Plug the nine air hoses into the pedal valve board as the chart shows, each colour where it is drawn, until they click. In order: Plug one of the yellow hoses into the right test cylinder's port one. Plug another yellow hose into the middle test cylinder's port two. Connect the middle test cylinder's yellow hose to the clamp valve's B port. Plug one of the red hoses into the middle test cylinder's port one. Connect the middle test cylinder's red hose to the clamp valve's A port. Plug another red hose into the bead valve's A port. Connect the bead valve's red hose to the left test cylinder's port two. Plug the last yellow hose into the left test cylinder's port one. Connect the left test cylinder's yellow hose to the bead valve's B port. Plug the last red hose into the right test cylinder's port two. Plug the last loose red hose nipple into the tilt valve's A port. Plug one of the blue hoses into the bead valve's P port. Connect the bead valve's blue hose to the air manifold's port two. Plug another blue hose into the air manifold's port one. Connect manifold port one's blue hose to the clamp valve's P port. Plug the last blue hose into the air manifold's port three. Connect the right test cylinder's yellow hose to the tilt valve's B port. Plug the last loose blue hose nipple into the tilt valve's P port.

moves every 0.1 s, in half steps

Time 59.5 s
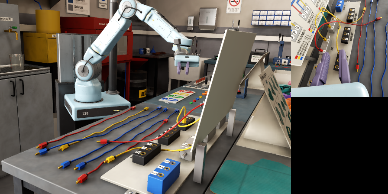C514 R537544515483555418402502521022e482477590

R445518518542576489500
R446520507542578482500
R447522494538578475500
R451524481534576471500
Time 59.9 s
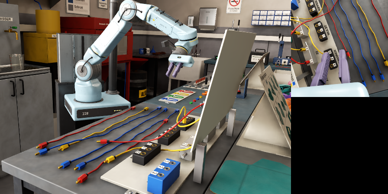C514 R527548516458577451425501566022e483480582

R458524473529576468500
R462526466524576463500
R465526463517576459500
R467524460511576458500
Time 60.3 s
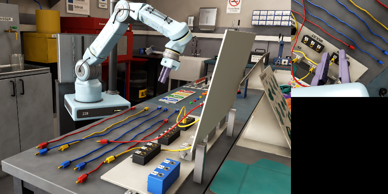C514 R517554508468595492480501598022e479482569

R467522460507576458500
R467524457501576457500
R467522457493576455500
R469522456486574458500
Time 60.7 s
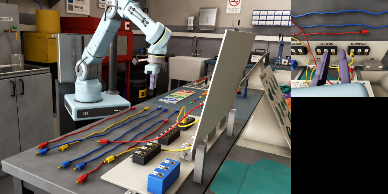C514 R510559499499600500536500593022e468479562

R467522455482574463500
R466524454476576464500
R466522454470576468500
R464522453469578474500
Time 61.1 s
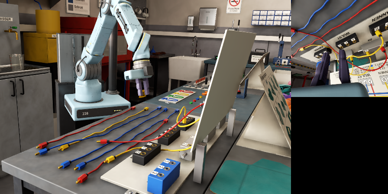C514 R503564489518595475581500558022e462475565

R462526452473578483500
R461528450480580491500e572526523
R460528449489584499500e594548515
R460526449497586501500
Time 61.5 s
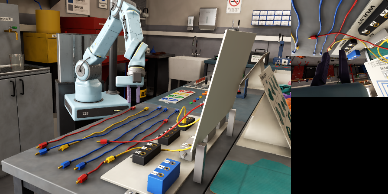C514 R494570479501590457600499501022e474479569

R456528447499588502500
R456528447501588503500
R456530451502586501500
R451532451500588500500
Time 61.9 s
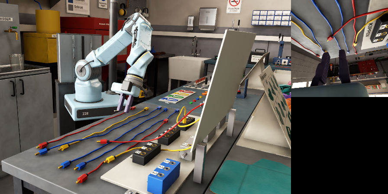C514 R484576467474590466579500439022e492498563

R453536452500586500500
R455542457500586500500
R457548465500586500500
R465554476500576500500
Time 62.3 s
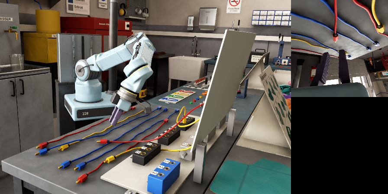C514 R474585459458590488526499403022e495519547

R475556487502550501500
R484544496501526498500
R494522499501510498500
R499504502500502500500
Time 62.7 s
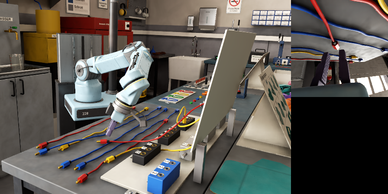C514 R471592458457590497507500400022e493529539

hold
R500500500
R494510499
R480534498501500503500
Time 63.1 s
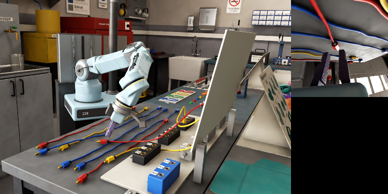C514 R471593458457590497508500400022e493529539

R474544497500500504500
R483530498
R494510499
hold
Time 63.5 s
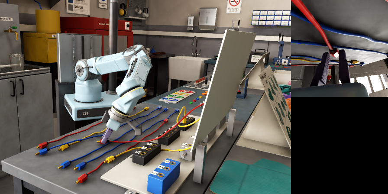C514 R467600457455589496508500400022e493533538

R500502504
R500500513
R500502513
R501506507
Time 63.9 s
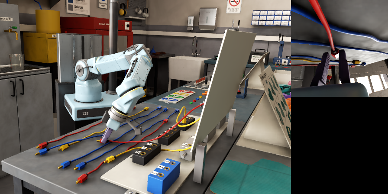C514 R467600460455589496508500400022e494532540

R502510501
R500506500
hold
hold
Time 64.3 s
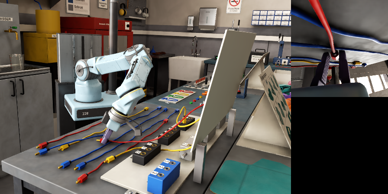C514 R467601460455589496508500400022e495532540

R500502500500500500479
hold
hold
hold
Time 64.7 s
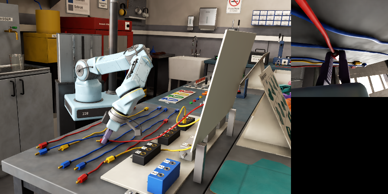C514 R467601460455589496508500400014e495532540

hold
hold
hold
hold
R507472499501502498500
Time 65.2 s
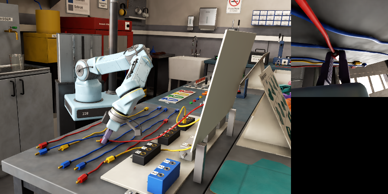C514 R467601460455589497508500400013e495532540

R517440502502502492500e493466508
R527408510501506478500
R537396520502510467500
R545396538502510462500
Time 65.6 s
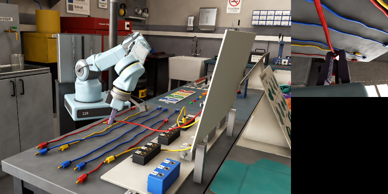C514 R474581463472596499502500400013e491519543

R555406555501510460500
R562420570500512459500
R565428578500512459500
R566436584500510459500
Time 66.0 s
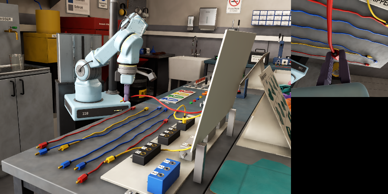C514 R488564478502600499494499400013e488498556

R567438586499510461500e487424586
R568440589497512460500e483430591
R568440589495512459500e475432593
R565440585495512459500
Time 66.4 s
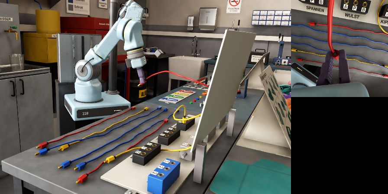C514 R502551497532595494485499401013e484483576

R570442586495510459500
R577448580494510460500
R585450573492510459500
R601462557491510461500e489484562
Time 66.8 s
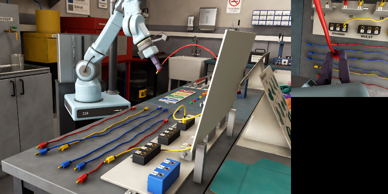C514 R520540513558581486477500403013e476472594

R612476536490512460500e513504543
R614502512490510460500e528516515
R605520495489510462500e543528496
R586546488489510467500e558540490
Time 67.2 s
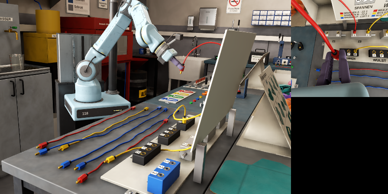C514 R543541516576561475469500405013e481475599

R564566491489508469500e567552491
R543582492489508474500e568558484
R528600490494504485500e565564476
R515618492497502494500
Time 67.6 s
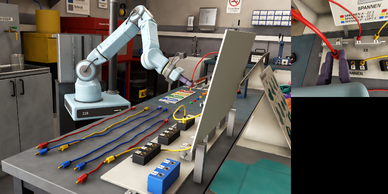C514 R552560514582547469465500406013e495486596

R508624493
R506612497
R504592497
R504564497
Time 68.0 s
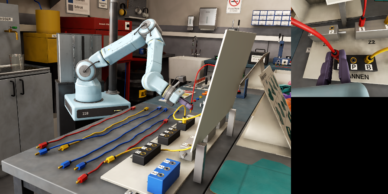C514 R553582513583547468464500407013e507503591

R501530498
hold
hold
hold
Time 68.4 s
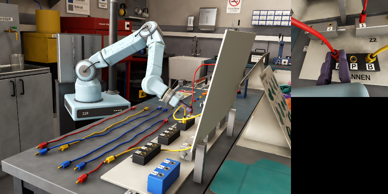C514 R553585513583547468464500407013e509506590

hold
hold
hold
hold
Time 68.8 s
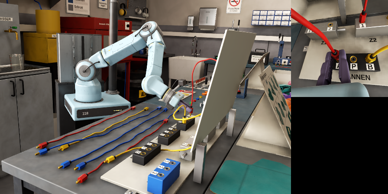C514 R553585513583547468464500407013e509506590

hold
hold
hold
hold
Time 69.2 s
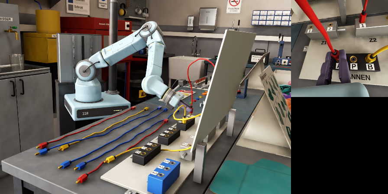C514 R553585513583547468464500407013e509506590

R500506500501500498500
R502510501e507512499
R502512501e509514500
R500510500e505510498
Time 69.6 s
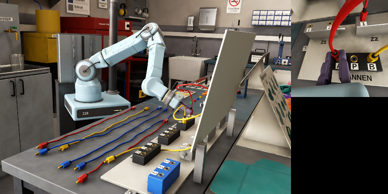C514 R553587513583546469465500407013e510507590

R500512500e504510497
R500512500e505510498
R500508500
hold
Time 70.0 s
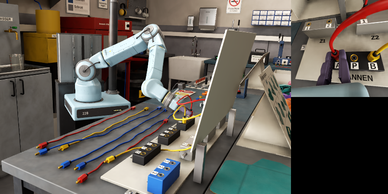C514 R553588513583546469465500407013e511509589

hold
hold
R500512500
R500522500
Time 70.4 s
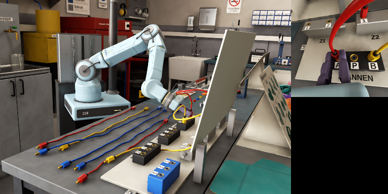C514 R553589513583546469464501407013e511509589

R500530500
R500532500
hold
hold
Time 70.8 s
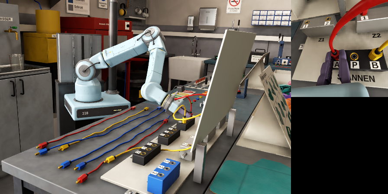C514 R553591513584544468464501407013e512512588

R500510500
R500502500
R500498500
hold
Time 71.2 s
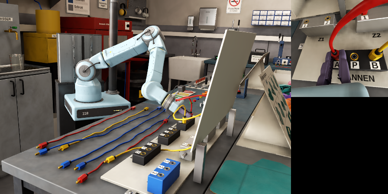C514 R553591513583546469464500407013e512511589

hold
hold
hold
R500498500500500500510
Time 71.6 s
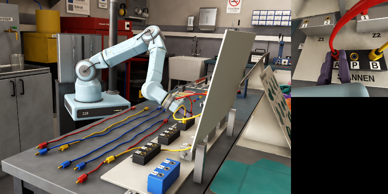C514 R553591513583546469464500407014e512511589

R500498500500500500506
R499500502
R483488507
R456468515
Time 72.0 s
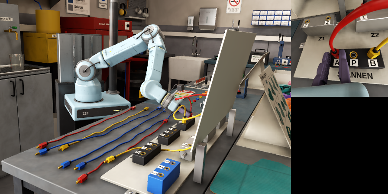C514 R551589514583546469465500406020e511509589

R444440520502494501500e461436509
R452418522503486506500e443416508
R468426517505474516500e428412486
R484460512504460522500e425430450
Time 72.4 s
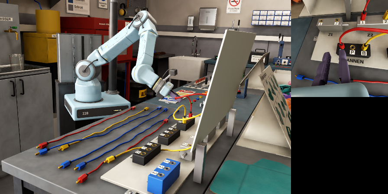C514 R542574519583553481478500402020e500493589

R493482505504452527500e433452434
R493486505502446530500e454474446
R493488508498444533500e482496465
R492490507494440536500e499510477
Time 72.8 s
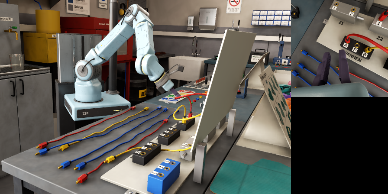C514 R541572520570571513518500402020e490487578

R488492509490436535500e505514482
R485492510484432537500e506514485
R484494512478428536500e509512491
R484496512474424536500
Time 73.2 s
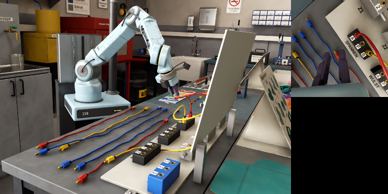C514 R537570522536588530565499424020e491489576

R484498512469424531500
R481500510465426527500
R478500506460424519500
R481502501457424516500
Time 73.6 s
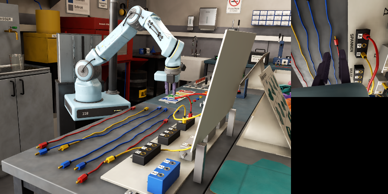C514 R533570524506599516595499470020e492488580

R481504497456426510500
R483506493457426504500
R485506490456424497500e476466539
R487508486457426491500e466462529
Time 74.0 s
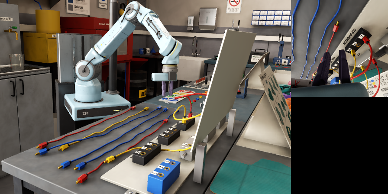C514 R529571522505599486597499526020e489482589

R488508489460428485500e450458509
R488510489462430482500e435458481
R491510491471438482500e433466459
R494510494483448486500e441476450
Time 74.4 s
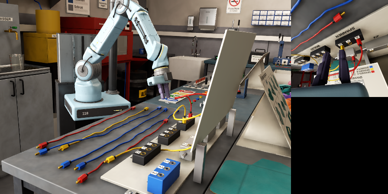C514 R527573520527592471573500569020e477474586

R494510494488454489500e447486446
R493510496490456490500e447492442
R493512496495452493500e452498438
R495514497499446497500e457506433
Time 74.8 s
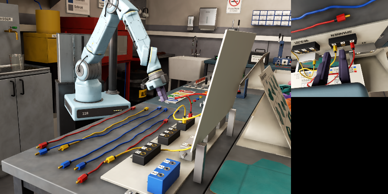C514 R526576519541589479544500590020e466472573

R495516497500444500500e459512432
R494518499500432500500e459520425
R493524501501420498500e464528419
R494526499501414498500
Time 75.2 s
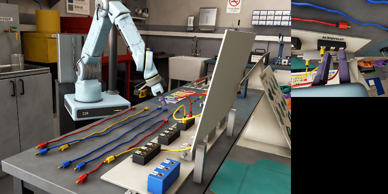C514 R525580519546589503493500600020e458476558

R494526499500414500500
R494526499500412500500
R496526500500414500500
R496526500500416500500
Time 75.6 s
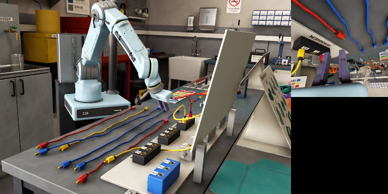C514 R524586519535589530433501575020e456486544

R497528501500418500500
R499534502502436501500
R500536504502462501500
R500524504500482500500
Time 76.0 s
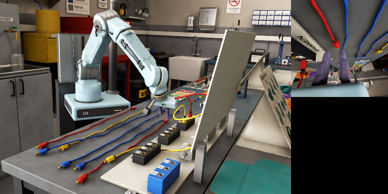C514 R523593520519588543409500542020e460497535

hold
hold
R508524515
R513546527503500499500
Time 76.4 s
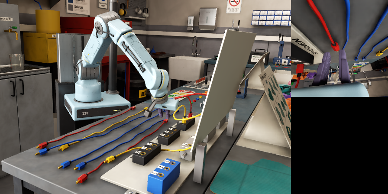C514 R524596522519588543409500541020e461498535

R511544522e519522494
R505526507
R504512502
hold
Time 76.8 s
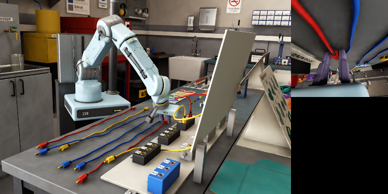C514 R526601524519588544409500541020e464502534

R503500499
R502500501500500500480
R500500500
hold
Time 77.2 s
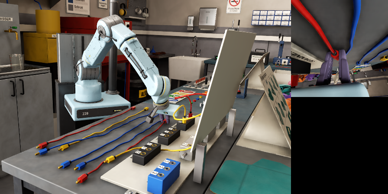C514 R526601524519588543409500541014e464502534

hold
hold
hold
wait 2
R502490526497496501500
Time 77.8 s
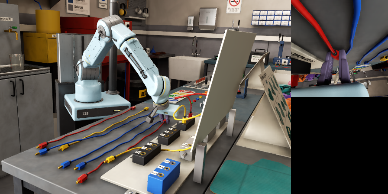C514 R526601524519588544409500541013e464502534

R504478555492492502500
R506466569480482507500
R505460571469470511500
R505446566465464510500
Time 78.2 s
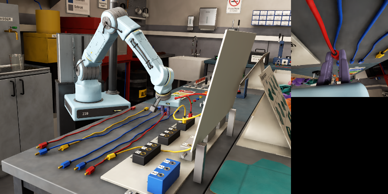C514 R527595537510594533404500528013e468491546

R504432552462464507500
R501420528462464507500
R498416508461464504500
R492424477463466501500
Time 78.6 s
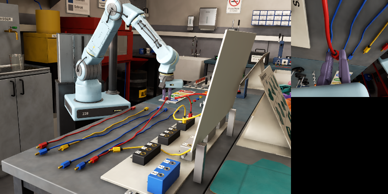C514 R527579544500600507400500501013e468477565

R484434450462466498500
R477456429463466496500
R473472419463464493500
R473486415462464491500
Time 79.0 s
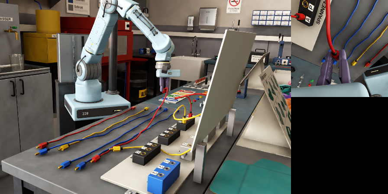C514 R523568530505598480403500475013e461471572

R472494412464464487500
R472498412465464485500
R475500411464466483500
R484502412466466479500
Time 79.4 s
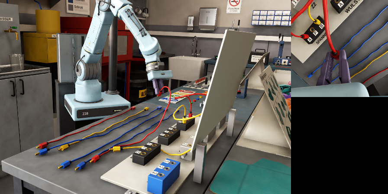C514 R517568511523588459413500450013e456469571

R491506411468464478500
R504512413472464476500e533522477
R519516419473466474500e544534465
R536522424473466474500e546548448
